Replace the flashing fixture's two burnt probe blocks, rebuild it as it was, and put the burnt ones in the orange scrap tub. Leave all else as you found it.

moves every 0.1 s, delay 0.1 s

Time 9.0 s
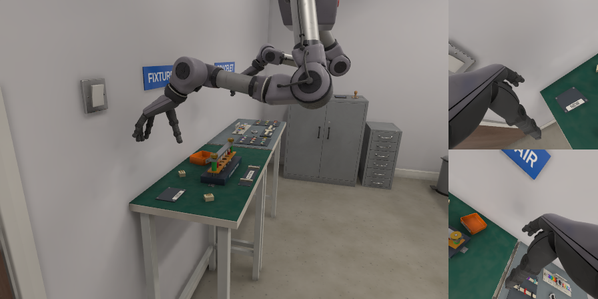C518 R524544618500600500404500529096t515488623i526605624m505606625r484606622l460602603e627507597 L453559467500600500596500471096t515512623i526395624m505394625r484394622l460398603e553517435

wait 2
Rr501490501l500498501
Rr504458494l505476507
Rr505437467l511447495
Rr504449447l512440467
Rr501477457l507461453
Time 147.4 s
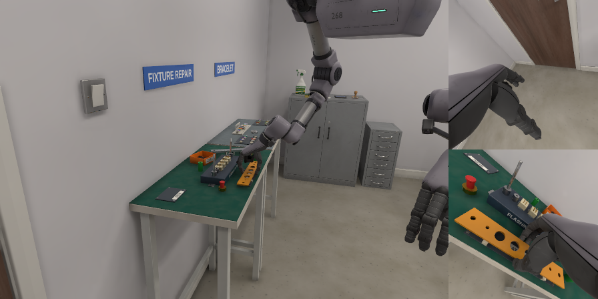C518 R527614539501600500404501529039t515521624i523575625m505575625r489540565l473538558e606515564 L587567362500600500579500562096t515512623i526395624m505394625r484394622l460398603e670526426

R500496500t502526493i499484497m500485496r500500497l500500498
R500491500l500500498
R500482501m500486496r500500497l500500498
R500472501t503527492l500501498
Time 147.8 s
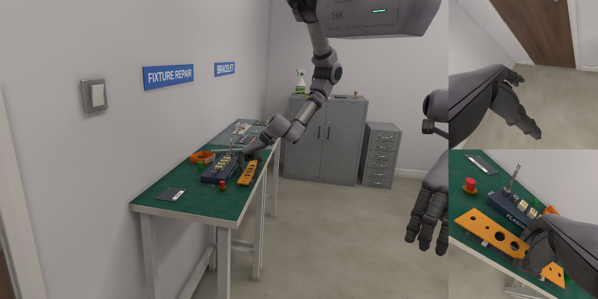C518 R527612539501600500404501529038t515521624i523574625m505574625r489540561l473538555e607515565 L587567362500600500579500562096t515512623i526395624m505394625r484394622l460398603e670526426

R497465501r500501497l500501498
R492463502
R481462506r500501498l500501498
R471463509
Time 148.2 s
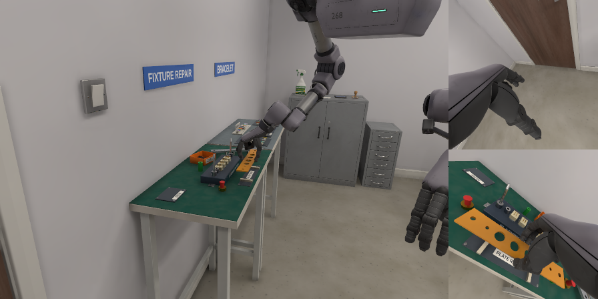C518 R526598540501600500404501529038t515521624i523574625m505574625r488541558l473538553e610509569 L587567362500600500579500562096t515512623i526395624m505394625r484394622l460398603e671526426

R463471512
R459479513r500501499l500501499
R459488513
R465496511
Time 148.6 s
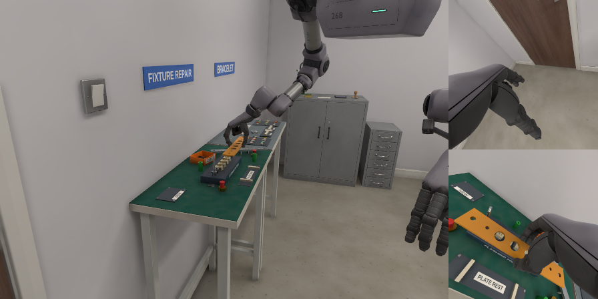C518 R511585545501600500404501529038t515521624i523574625m505574625r488542557l472539551e595506584 L587567362500600500579500562096t515512623i526395624m505394625r484394622l460398603e671526426

R476501507
R486503504
R493503503
hold
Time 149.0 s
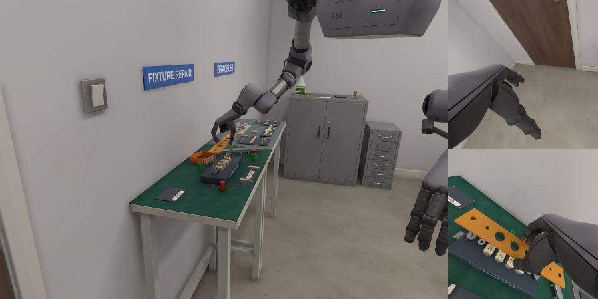C518 R500584548501600500404501529038t515521624i523574625m505574625r488542556l472540551e582505590 L587567362500600500579500562096t515512623i526395624m505394625r484394622l460398603e671526426

hold
hold
hold
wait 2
R501502499500500501500
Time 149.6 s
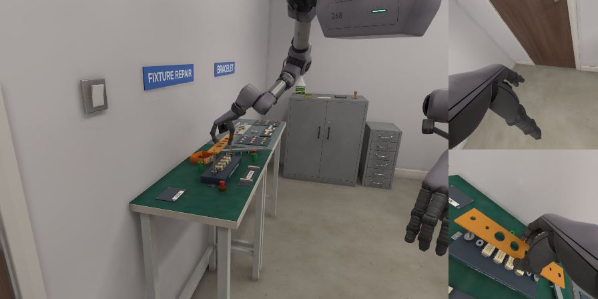C518 R499585549501600500404501529038t515521624i523574625m505574625r488542556l472540551e582505590 L587567362500600500579500562096t515512623i526395624m505394625r484394622l460398603e670526426

R501504498
R501505498500500501500
R500505500
R500504500
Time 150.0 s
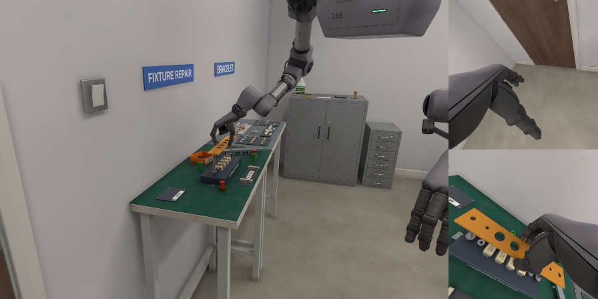C518 R499586548499600500404499529038t515521624i523574625m505574625r488542556l472540551e583507588 L587567362500600500579500562096t515512623i526395624m505394625r484394622l460398603e670526426

R500502499
hold
R501500501
hold
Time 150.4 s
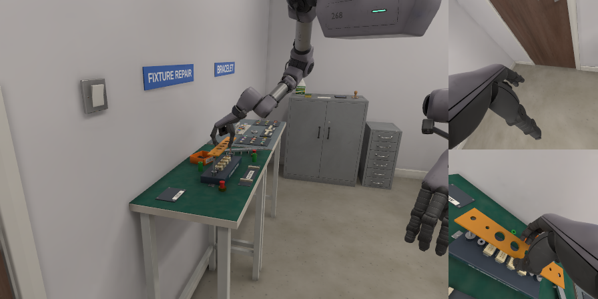C518 R499587548499600500404499529038t515521624i523574625m505574625r488542556l472540551e584508587 L587567362500600500579500562096t515512623i526395624m505394625r484394622l460398603e670526426

R499500502
R498501501
hold
R499500498
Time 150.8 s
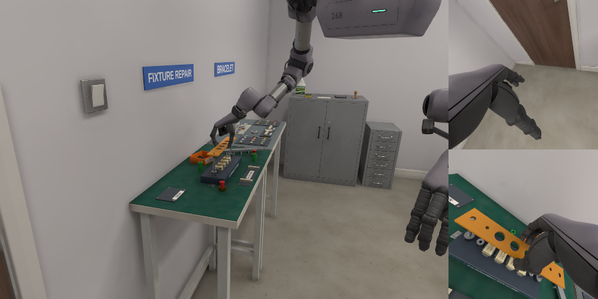C518 R499588548499600500404499529038t515521624i523574625m505574625r488542556l472540551e583507587 L587567362500600500579500562096t515512623i526395624m505394625r484394622l460398603e670526426

R499500498
R500501499
R501501500
R501501500
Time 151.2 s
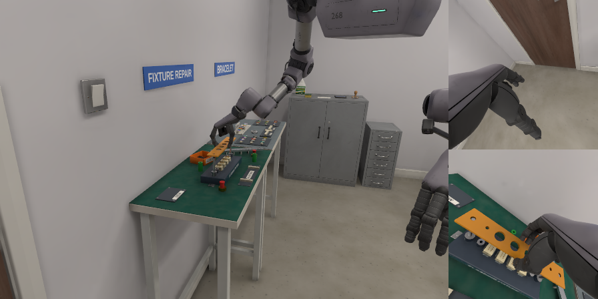C518 R499588548499600500404499529038t515521624i523574626m505574625r488542556l472540551e583508587 L587567362500600500579500562096t515512623i526395624m505394625r484394622l460398603e670526426

hold
hold
hold
R500502500
R500505500
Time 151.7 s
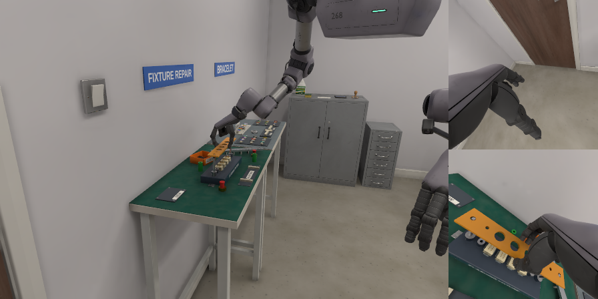C518 R499588548499600500404499529038t515521624i523574625m505574625r488542556l472540551e584508587 L587567362500600500579500562096t515512623i526395624m505394625r484394622l460398603e670526426

R500506500
R500506500
R500504500
R501502499
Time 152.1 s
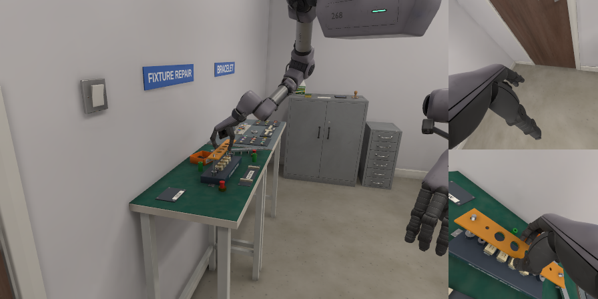C518 R499591548499600500404499529038t515521624i523574626m505574625r488542556l472540551e584510585 L587567362500600500579500562096t515512623i526395624m505394625r484394622l460398603e670526426

hold
R501501501
hold
R500501502
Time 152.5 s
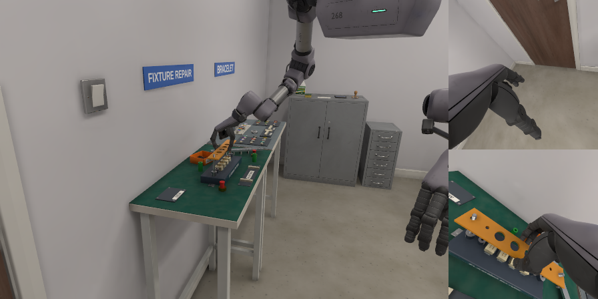C518 R499591548499600500404499529038t515521624i523574625m505574625r488542556l472540551e584510585 L587567362500600500579500562096t515512623i526395624m505394625r484394622l460398603e670526426

R498501501
hold
R499500498
R499500498
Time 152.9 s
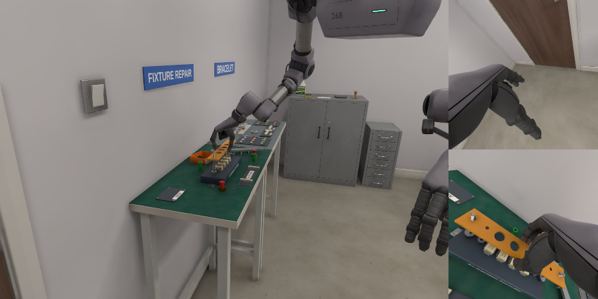C518 R499592548499600500404499529038t515521624i523574626m505574625r488542556l472540551e584510585 L587567362500600500579500562096t515512623i526395624m505394625r484394622l460398603e670526426

R500501499
R501502500
hold
hold
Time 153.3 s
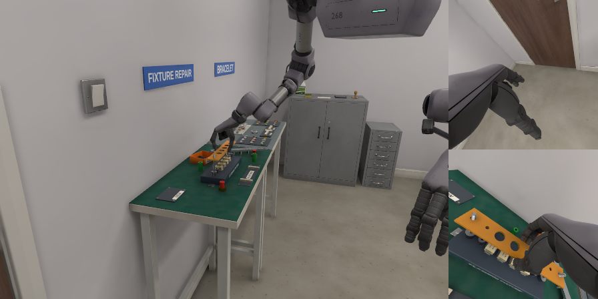C518 R499592548499600500404499529038t515521624i523574626m505574625r488542556l472540551e584510584 L587567362500600500579500562096t515512623i526395624m505394625r484394622l460398603e670526426

hold
R500504500
R500508500
R500512500
R500515500
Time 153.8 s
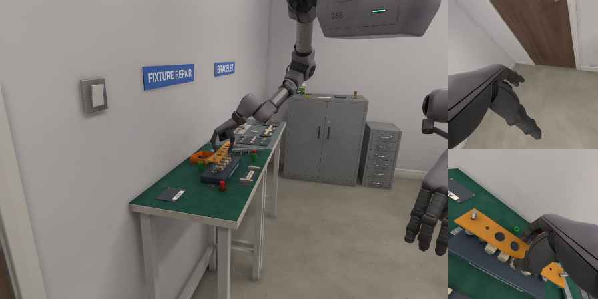C518 R499594548499600500404499529038t515521624i523574626m505574625r488542556l472540551e585511583 L587567362500600500579500562096t515512623i526395624m505394625r484394622l460398603e670526426

R500516500
R500516500
R500515500
R500513500t504527492r500501500
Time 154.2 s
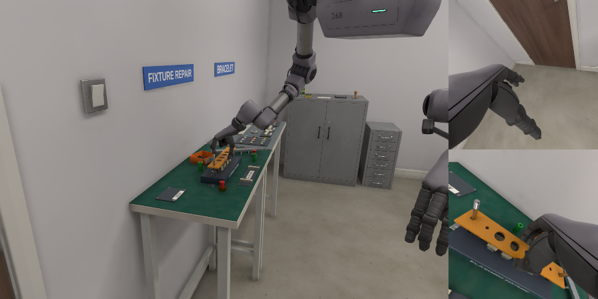C518 R499601548499600500404499529038t515521624i523574626m505574625r488542556l472540551e585515579 L587567362500600500579500562096t515512623i526395624m505394625r484394622l460398603e670526426

R500508500
R500504500
R500502500
hold
